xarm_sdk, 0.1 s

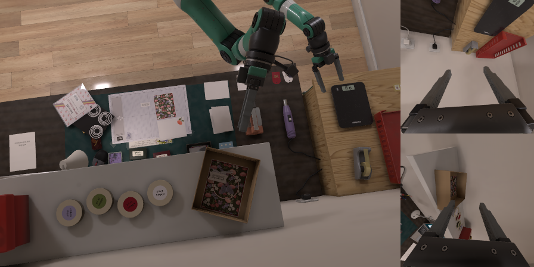R 518 -300 843, 65 -70 -31, 21 -23 95, 60. L 535 200 410, 84 0 -54, 0 100 0, 80. Base. Camera 584 -457 1533, -15 8 -98, 55 84 -1
right.set_servo_cartesian([518.1, -300.1, 842.7, 108.0, -0.1, 42.9])
right.set_gripper_position(640)
left.set_servo_cartesian([534.6, 199.7, 409.8, 180.0, 57.3, 180.0])
left.set_gripper_position(850)
base.move(0.0, 0.0, 0.0)

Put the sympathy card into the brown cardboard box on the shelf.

finish()
